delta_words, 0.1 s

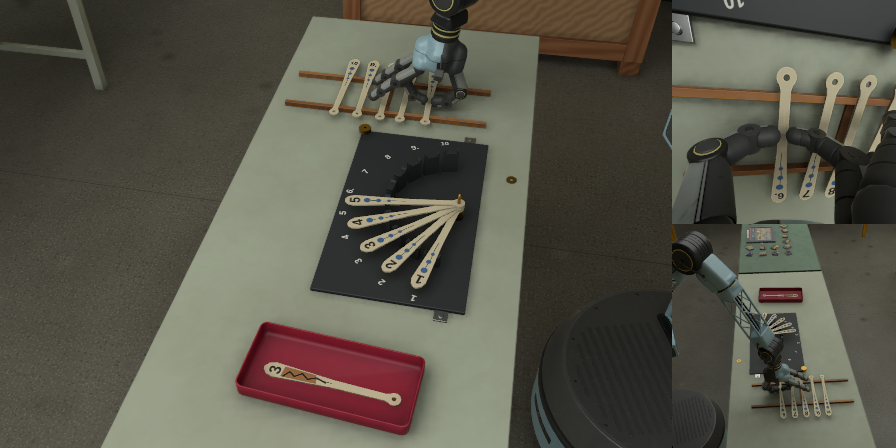R 175 999 1364, -14 99 2, -97 -14 19, 6, tips 0 -16 158, 30 124 158, 0 13 161, -30 124 158. Camera 1008, -2 71 70, 100 4 0

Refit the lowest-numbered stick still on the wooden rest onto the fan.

R up 10 tipaway 0 close 6t500502498i500492506m500493496r500493506
